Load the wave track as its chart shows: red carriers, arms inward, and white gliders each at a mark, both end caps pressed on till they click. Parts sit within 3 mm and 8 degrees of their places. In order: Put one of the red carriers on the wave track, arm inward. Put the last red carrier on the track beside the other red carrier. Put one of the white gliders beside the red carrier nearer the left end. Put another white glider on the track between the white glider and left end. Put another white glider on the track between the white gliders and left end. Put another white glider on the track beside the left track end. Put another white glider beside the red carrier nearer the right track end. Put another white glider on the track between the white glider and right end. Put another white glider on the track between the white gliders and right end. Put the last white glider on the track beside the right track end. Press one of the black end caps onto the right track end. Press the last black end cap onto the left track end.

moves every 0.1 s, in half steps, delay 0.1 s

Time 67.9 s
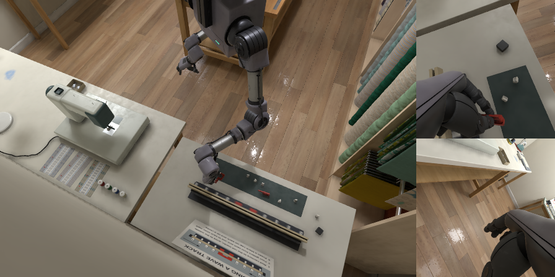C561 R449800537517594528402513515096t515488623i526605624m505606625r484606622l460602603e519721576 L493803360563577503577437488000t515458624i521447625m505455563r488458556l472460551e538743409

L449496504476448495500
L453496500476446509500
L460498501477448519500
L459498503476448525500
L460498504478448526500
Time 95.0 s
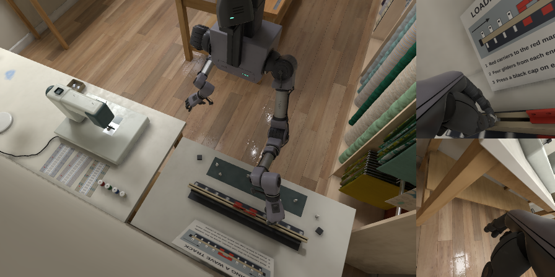C561 R458850505502594533406513468096t515488623i526605624m505606625r484606622l460602603e502771572 L551804306504599485492515599000t515458625i521446625m505456563r488457556l472460551e572786410

L493500504500516500500t500501500i500499500
L501500499500508500500
Lt500501500i500499500
Li500499500
Lt500503500i500497500
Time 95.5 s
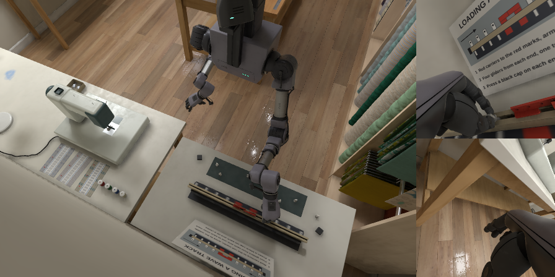C561 R458850505502594533406514468096t515488623i526605624m505606625r484606622l460602603e502771572 L548804307502599484504515599000t515460625i521444626m505456563r488457556l472460551e573787411

Lt500508500i500494500m500501503r500501503l500501502
Lm500500506r500502506l500501504
Li500497500m500500506r500503507l500501505
Li500501500m500500506r500501506l500501505
Li500501500m500501505r500500504l500501504
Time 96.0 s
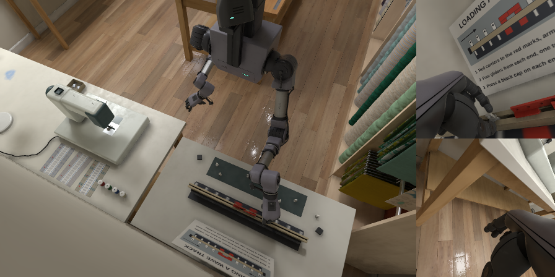C561 R458850505502594533406514468096t515488623i526605624m505606625r484606622l460602603e502771572 L548804307502599485504515599006t515468625i522438626m505456568r489460561l473461555e573787411

Lm500500504
L500496500
L500478500501502501500m500500501r500500501l500500501
L503462503501504501500
L517472512500522500500
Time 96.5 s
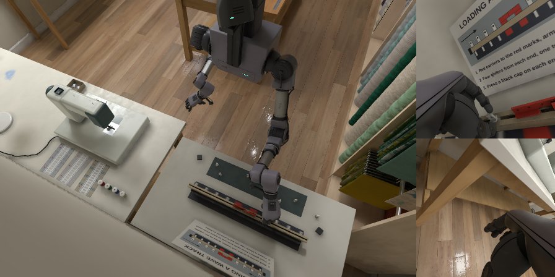C561 R458850505502594533406514468096t515488623i526605624m505606625r484606622l460602603e502771572 L548802307502599485504515599006t515468625i522439626m505456574r489460565l473462559e574786411

L530494524500544500500
L541510535501558499500
L541516538501560499500
L540520540501562501500
L542520540503564503500
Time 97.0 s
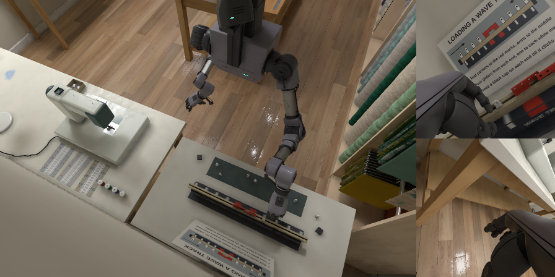C561 R458850505503594533406514468096t515488623i526605624m505606625r484606622l460602603e502771572 L555800314498599485541514590005t515468625i522439626m505457574r489460566l473462560e598783413

L544520538501564501500
L543520537501562501500
L538520535503562503500
L537520534503562503500
L536524530501560501500
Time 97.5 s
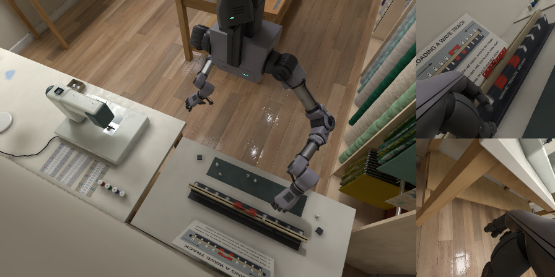C561 R458850505503594533406514468096t515488623i526605624m505606625r484606622l460602603e502771572 L565806325490599490584513553005t515468625i522439626m505457574r489460566l473462560e626765414

L530530527503556500500
L523536522503554500500
L516538515501550501500
L510526507501532501500
hold
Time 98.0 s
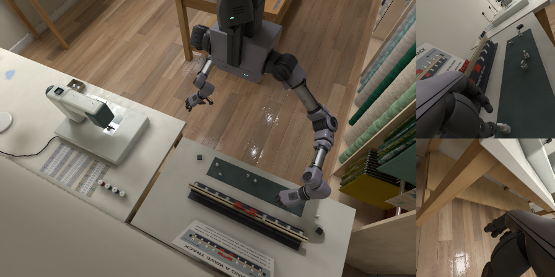C561 R458850505502594533406514468096t515488623i526605624m505606625r484606622l460602603e502771572 L572814331486599497599514505005t515468625i522439626m505457574r489460566l473462560e623763409

L500502500
hold
L500502500
L501512501
L501520501t500497500i500502500
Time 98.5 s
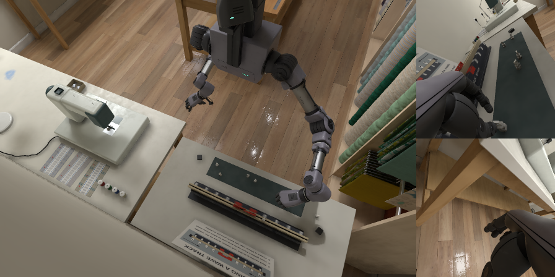C561 R458850505502594533406514468096t515488623i526605624m505606625r484606622l460602603e502771572 L573816332486599498599514500005t515468625i522439626m505457574r489460566l473462560e621764408

L499524501t500494500i499505500
L497520500
L500514500t500494500i499506500
Lt500495500i499506500
Lt500495500i499506500
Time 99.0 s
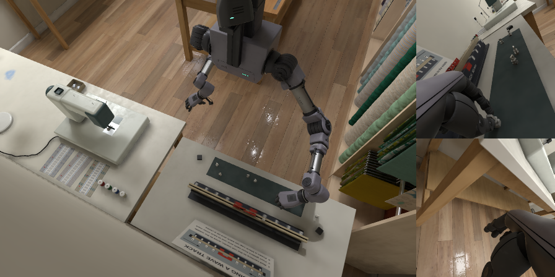C561 R458850505502594533406514468096t515488623i526605624m505606625r484606622l460602603e502771572 L572821332486599498599514500000t515462625i521445626m505457574r489460566l473462560e619767408

Lt501496498i500504498
Lt501492497i499508496m500500498r500500498l500500498
L500496500499498499500t502489495i499509495m500500497r500500497
L500474500499488499500t502487495i499506496m500500497r500500497l500500497
L503450497500476500500t503488496m500500497r500500497
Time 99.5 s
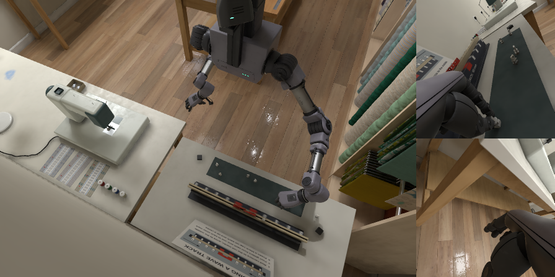C561 R458850505502594533406514468096t515488623i526605624m505606625r484606622l460602603e502771572 L572820332487599497599513502000t514460624i521448626m505457572r489460564l473462558e620767408

L510442488500458500500t503491497i499508496m500500497r500500497l500500498
L518446475500444500500i499510496m500500497r500500497l500500498
L530464456500438503500
L540482438500434503500m500500497r500499497l500500498
L546492429499434501500
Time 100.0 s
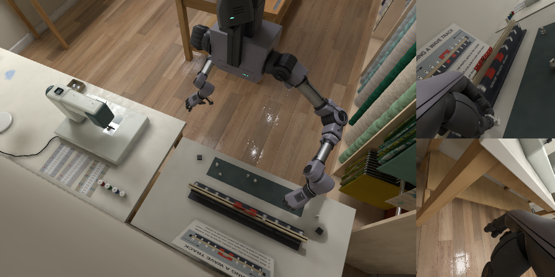C561 R458850505503594533406514468096t515488623i526605624m505606625r484606622l460602603e502771572 L578807324489599493588513546000t514459624i521446625m505456568r489460560l473462555e634755412

L548494428499436499500m500500497r500499498l500499498
L549494427499436499500
L549492427499434499500m500499498r500499498l500499498
L549494427499434499500
L548496428499436499500
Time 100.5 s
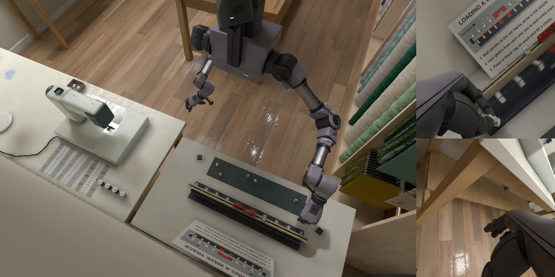C561 R458850505502594533406513468096t515488623i526605624m505606625r484606622l460602603e502771572 L591805305495599488547513587000t514459624i521447625m505456564r488458556l473461552e628761411

L548496425499434499500m500499499r500499500l500499499
L542494428497438497500
L527496429499450496500
L505500435500466497500
L483500456500482497500
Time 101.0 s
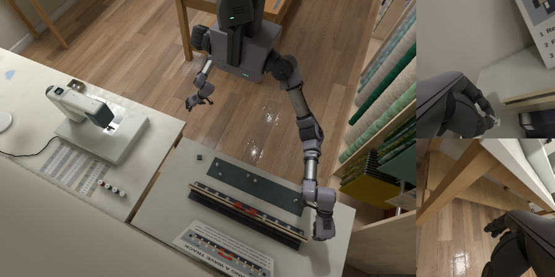C561 R458850505502594533406513468096t515488623i526605624m505606625r484606622l460602603e502771572 L602803286501599487497513599000t514459624i521447625m505455563r488457556l472460551e607767400

L471502478
L479504495
L492502500
hold
hold
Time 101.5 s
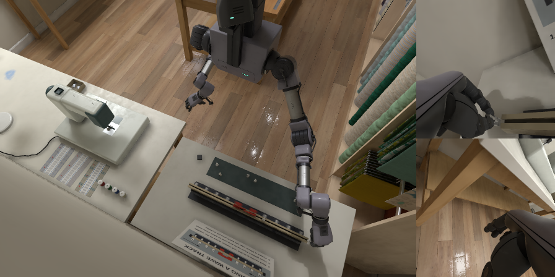C561 R458850505502594533406514468096t515488623i526605624m505606625r484606622l460602603e502771572 L598804282503599487492513599000t514459624i521447625m505455563r488457556l472460551e596767393

L493502504496496496500
L487504509493490493500
L485504511
L487500509
L481498509
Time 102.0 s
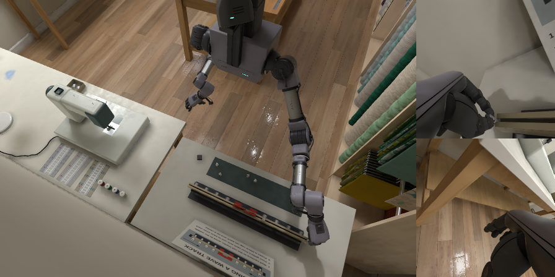C561 R458850505502594533406514468096t515488623i526605624m505606625r484606622l460602603e502771572 L596804283507598484488517598000t514459624i521447625m505455563r488457556l472460551e595770395

L470502515
L450502525t504492498
L435500533
L422500540
L415500544
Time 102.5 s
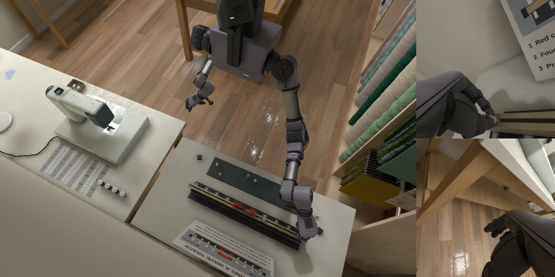C561 R458850505502594533406514468096t515488623i526605624m505606625r484606622l460602603e502771572 L584804289507598484488517598000t515460624i521447625m505455563r488457556l472460551e592775399

L412500544
L418500541501502499500
L435500533501512499500
L455500522500522500500t502493498i499507497
L476500512500522500500t501498499i500503499
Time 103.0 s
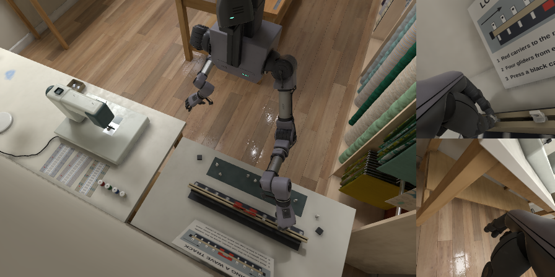C561 R458850505502594533406513468096t515488623i526605624m505606625r484606622l460602603e502771572 L563804299507598483494517598000t515460624i521447625m505455563r488457556l472460551e581783406

L493500504501516501500t500501500i500499500
L500500500501508501500
Lt500501500i500499500
Li500499500
Lt500503500i500497500
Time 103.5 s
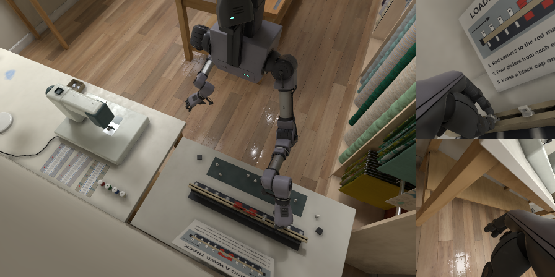C561 R458850505502594533406514468096t515488623i526605624m505606625r484606622l460602603e502771572 L561804300505598483504517599000t514461624i521445626m505455563r488457556l472460551e583783407

Lt501506500i501494500m500501503r500501503l500501502
Lm500502507r500501505l501502505
Lt500504500i500497500m500502507r500501505l501502506
Lt500502500m500501507r500501505l500501505
Lm500500505r500501505l500500504
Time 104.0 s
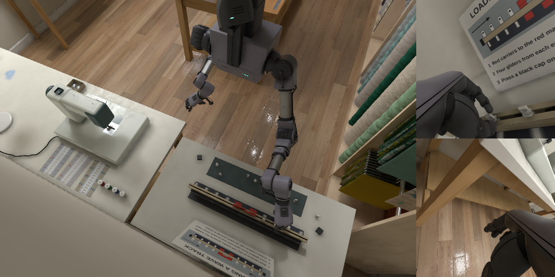C561 R458850505502594533406514468096t515488623i526605624m505606625r484606622l460602603e502771572 L561804300505598483504517599004t515467624i522439626m505457570r488458561l473462556e583783407

Lr500502504
L500496500
L501478501
L508462506m500500501
L532476528500492500500
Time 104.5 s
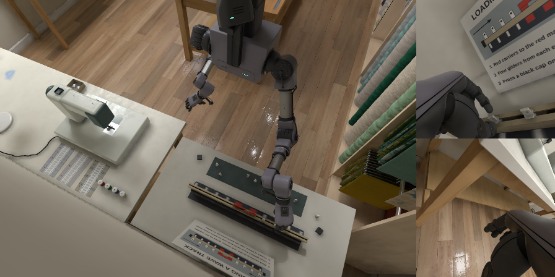C561 R458850505502594533406514468096t515488623i526605624m505606625r484606622l460602603e502771572 L561801301505598483504517599005t515468624i522439625m505457574r489460566l473462559e583783407

L557504556501484501500
L574524573503480503500
L577526576503478503500
L575528572503478503500
L575530572503478503500
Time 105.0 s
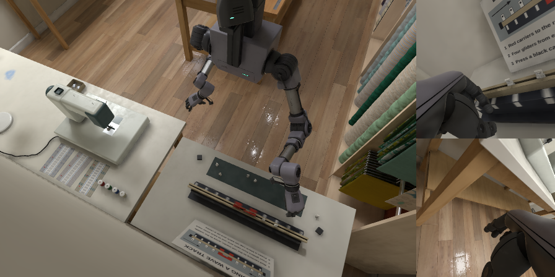C561 R458850505503594533406514468096t515488623i526605624m505606625r484606622l460602603e502771572 L578803317506599485487516598005t515468624i522439625m505457574r489460566l473462559e603784418

L571536570503478503500
L566542565503478503500
L545544543503482503500
L523540522503488500500
L508526509
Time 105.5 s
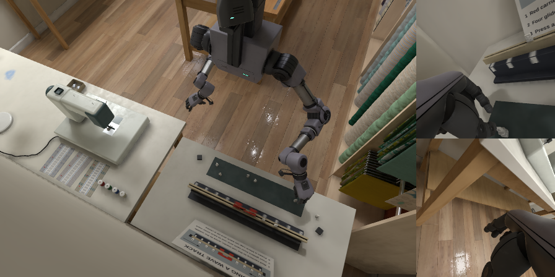C561 R458850505503594533406514468096t515488623i526605624m505606625r484606622l460602603e502771572 L593813333506599487469514594005t515468624i522439625m505457574r489460566l473462559e626776431

hold
L503500500500500500500
hold
hold
L497512500
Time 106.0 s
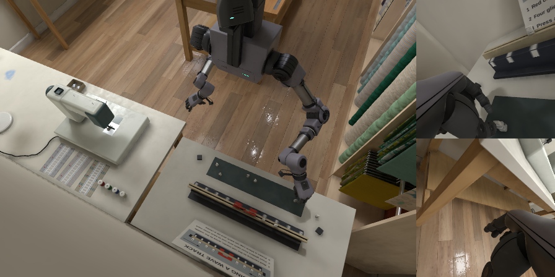C561 R458850505502594533406514468096t515488623i526605624m505606625r484606622l460602603e502771572 L594816333506599488468514594005t515468624i522439625m505457574r489460566l473462559e626777433

L497522500500502500500t500498500i500501500
L499524501t500495500i500505500
L500520500
L500512500t500495500i500505500
L500504500t500496500i500505500
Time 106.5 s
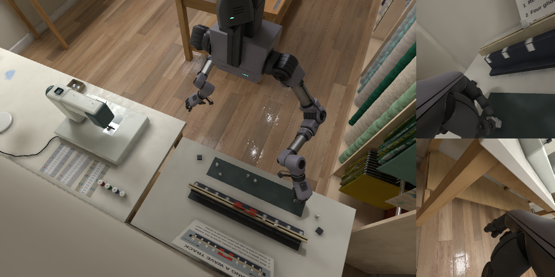C561 R458850505502594533406514468096t515488623i526605624m505606625r484606622l460602603e502771572 L593820333506599488469514594000t515464624i521443626m505457574r489460566l473462559e623779435

Lt500496500i500505500
Lt500495500i500505500
Lt501496499i500504498m500500499
L500498500t501492497i499508496m500500497r500499498l500500498
L500480500t501490496i499510495r500500497
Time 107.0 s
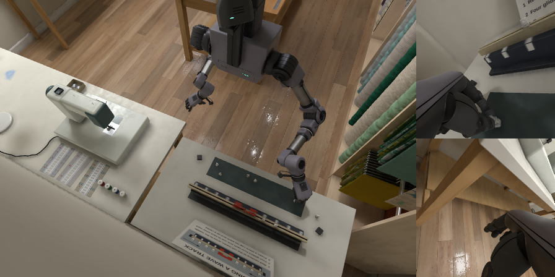C561 R458850505502594533406514468096t515488623i526605624m505606625r484606622l460602603e502771572 L593820333506599488469514594000t515461625i521447626m505457574r489460566l473462559e623780435

L502456496500504500500m500500497r500500497l500500497
L508442473500508500500t502490496i499511496m500500497r500500497
L512438448501512501500t503490497m500500497r500500497l500500498
L516454417501514501500m500500497r500500497l500500498
L521476399500514500500
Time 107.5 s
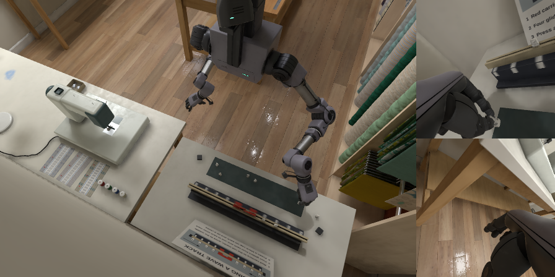C561 R458850505503594533406514468096t515488623i526605624m505606625r484606622l460602603e502771572 L595808326505599488476513596000t514460624i521448625m505457569r489460561l473462555e630771428

L522488392500514500500i499510496m500500497r500499497l500499498
L522490392499514499500
L524490388497514500500m500500497r500499498l500499498
L521490390497514500500
L506492401499510499500m500499498r500499499l500499498
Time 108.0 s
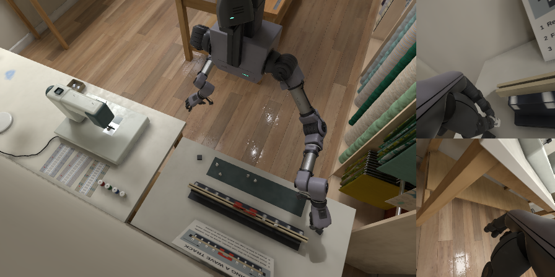C561 R458850505502594533406513468096t515488623i526605624m505606625r484606622l460602603e502771572 L602805296503599488488513599000t514460624i521448626m505457565r488459557l473461552e615771409

L490496413499506499500
L474500448
L468502480
L480504499
L493502501
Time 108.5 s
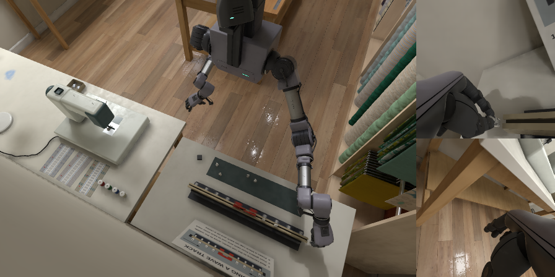C561 R458850505502594533406513468096t515488623i526605624m505606625r484606622l460602603e502771572 L598804281503599487492513599000t514460624i521448626m505456563r488458556l472460551e596766393

hold
hold
L494502503500496497500
L488502505502492493500
L486500508
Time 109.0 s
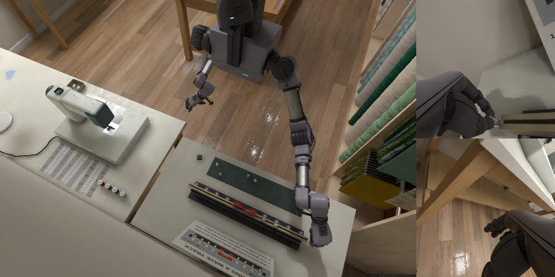C561 R458850505502594533406514468096t515488623i526605624m505606625r484606622l460602603e502771572 L597804282505599487490513599000t514460624i521448626m505456563r488458556l472460551e595767393

L486500508t504489496m500499499r500499499
L484502509
L476500512
L461500520
L448500526
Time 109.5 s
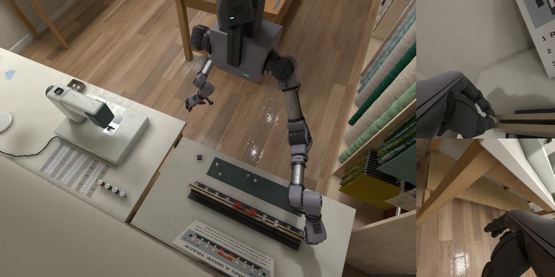C561 R458850505502594533406514468096t515488623i526605624m505606625r484606622l460602603e502771572 L592804284507599488489513599000t514460624i521448626m505455562r488457555l472460551e593770395

L435502533
L431500534
L442500529500510500500
L457500521500522500500t503492498i500508497
L480500511501522501500t501497499i500503499
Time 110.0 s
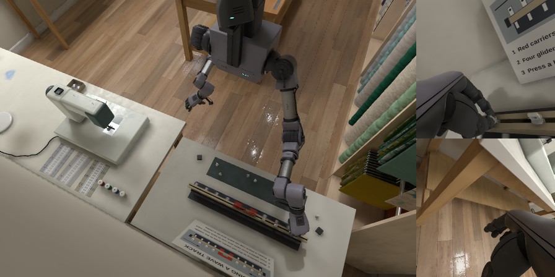C561 R458850505502594533406513468096t515488623i526605624m505606625r484606622l460602603e502771572 L576804292506599487494513599000t514460624i521447626m505455562r488457555l472460551e588777400

L494500503501518501500t500501500i500499500
hold
Li500499500
Lt500501500i500499500
Lt500503500i500497500
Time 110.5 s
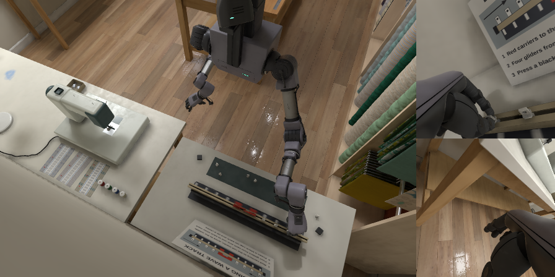C561 R458850505502594533406514468096t515488623i526605624m505606625r484606622l460602603e502771572 L574804293504599487504513599000t514462624i521445626m505455562r488457555l472460551e591777401

Lt501507500i501493500m500501503r500501503l500501502
Lm500502507r500503506l500501504
Lt500503500i500496500m500502508r500502507l500501505
Lt500501500m500501507r500501506l500501505
Lm500500505r500500504l500501504
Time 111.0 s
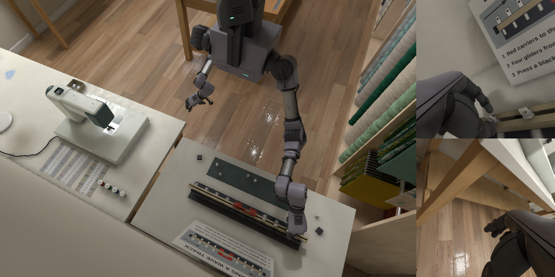C561 R458850505502594533406514468096t515488623i526605624m505606625r484606622l460602603e502771572 L574804293504599487504513599005t515468624i522439626m505457570r489460562l473461555e591777401

Lr500500503l500501503
L500496500
L501478501
L510462505m500500501
L543478517500490500500
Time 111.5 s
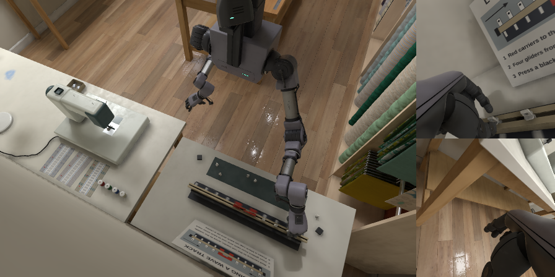C561 R458850505502594533406514468096t515488623i526605624m505606625r484606622l460602603e502771572 L574801293504599487504513599005t515468624i522439626m505457574r489460566l473463559e591776401

L578506534500480500500
L596524544501476501500
L597528546500476503500
L598528543499476501500
L599532545499474501500
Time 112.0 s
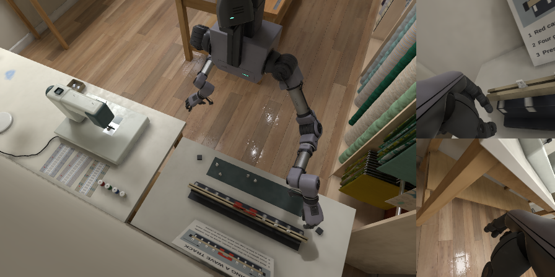C561 R458850505503594533406514468096t515488623i526605624m505606625r484606622l460602603e502771572 L596803303506599487486513598005t515468624i522439626m505457574r489460566l473463559e611774410

L595536543500474503500
L582542538500476503500
L558544528500480500500
L531542515500488500500
L510526505500494500500
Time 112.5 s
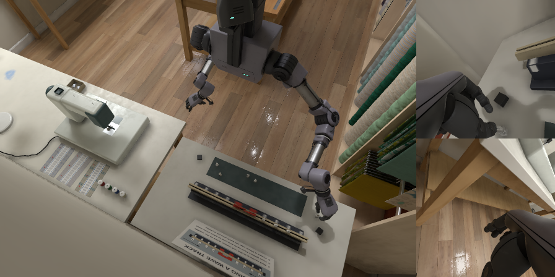C561 R458850505503594533406514468096t515488623i526605624m505606625r484606622l460602603e502771572 L617814313507599488465514593005t515468624i522439626m505457574r489460566l473463559e630766420

L503510500
hold
hold
L500510500
L500520500501502501500t500498500i500503500
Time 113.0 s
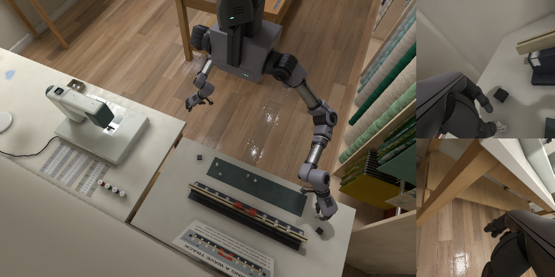C561 R458850505502594533406514468096t515488623i526605624m505606625r484606622l460602603e502771572 L617816313507599488464514592005t515468624i522439626m505457574r489460566l473463559e629767421

L500524500t500495500i499506500
L500520500i499506500
L500514500t500495500i499507500
L499504501t500495500i499507499
hold
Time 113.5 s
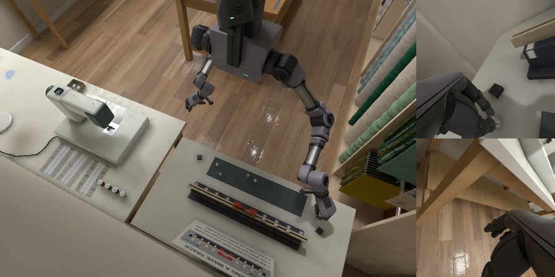C561 R458850505502594533406514468096t515488623i526605624m505606625r484606622l460602603e502771572 L617821313507599489464513593000t515463624i521446627m505457574r489460566l473463559e626770421

Lt501498499
Lt501494497i499507497m500500499r500500499l500500499
L500496500t502489496i499511496m500500497r500500497l500500497
L501474499500504500500
L499448493500508500500m500500497r500500497l500500497
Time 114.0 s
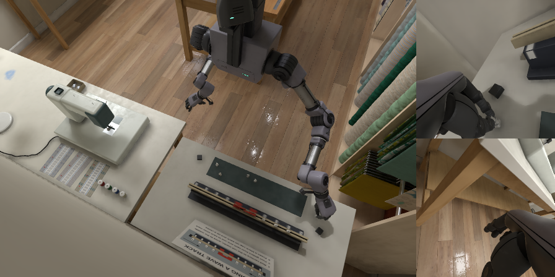C561 R458850505502594533406514468096t515488623i526605624m505606625r484606622l460602603e502771572 L617820314506599489465513593000t514461624i521448626m505457572r489459564l473463557e627770422

L486434467500516500500i499511496m500500497r500500497l500500498
L468434437500524500500m500500497l500500498
L455452411500526500500m500500497r500500497l500499498
L447470396500526500500
L444482396499522501500i499510496m500500497r500499497l500499498
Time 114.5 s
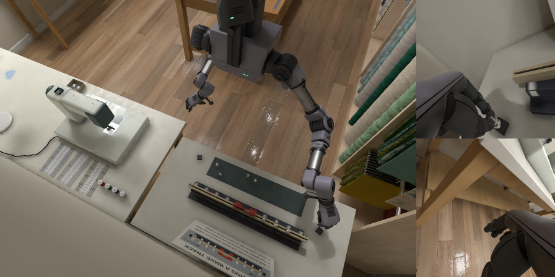C561 R458850505502594533406513468096t515488623i526605624m505606625r484606622l460602603e502771572 L611806298504599488482513598000t514461624i521449626m505457568r489459559l473462554e622767411

L447488405497516500500
L454494439499508499500m500500497r500499498l500499498
L461498476
L480502496
L494502500m500499499r500499499l500499499
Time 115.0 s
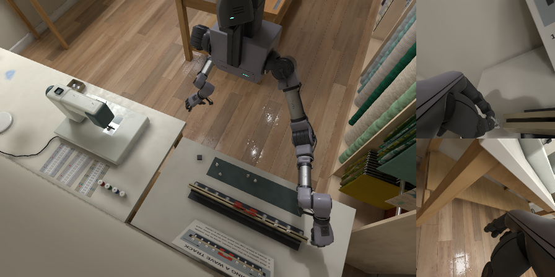C561 R458850505502594533406513468096t515488623i526605624m505606625r484606622l460602603e502771572 L598803282503599487492513599000t514461624i521449626m505457564r488458556l472461551e597766393

hold
hold
L494502503497500503500
L490502504496500504500
L490502507
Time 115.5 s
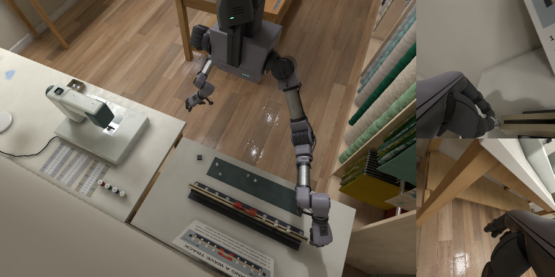C561 R458850505502594533406514468096t515488623i526605624m505606625r484606622l460602603e502771572 L597804282502599486492514599000t514461624i521449626m505456563r488457556l472460550e596767394

L486500508499500501500
L480500511
L473502515500502500500
L467502517500512500500
L465500516500522500500t502492497i499507497
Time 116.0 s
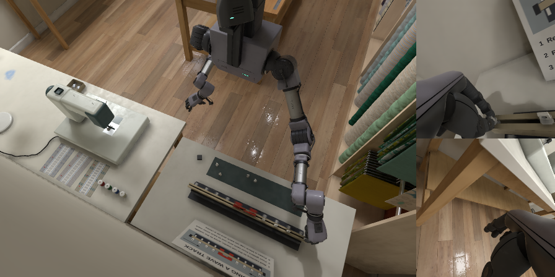C561 R458850505502594533406514468096t515488623i526605624m505606625r484606622l460602603e502771572 L592804285501599485494516599000t514461624i521449626m505456563r488457556l472460550e597770396

L480500511500522500500t501497499i500503499
L493500504500516500500t500501500i500499500
hold
Lt500501500
L500500500t500501500i500499500
